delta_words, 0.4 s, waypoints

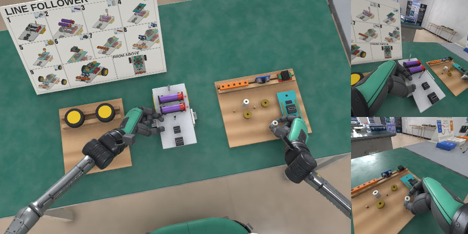R 301 1102 330, -40 82 41, 72 1 69, 3, tips 15 34 124, 16 60 125, 7 44 71, -10 40 63, -21 39 57. L -48 1060 318, 75 66 5, 6 1 -100, 4, tips 17 -33 124, 16 -61 125, 6 -44 74, -10 -40 66, -21 -39 59. Base. Camera 1136, 0 95 30, 100 0 0

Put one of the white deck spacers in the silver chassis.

R left 36 up 50 away 12 tipnear 1 close 3t501507499i501494499m500500495r500501495l500501496 L left 1 down 8 tipnear 1 tipleft 1 open 11t491506500i498489502m500500500r500500501l500500500 B500500500
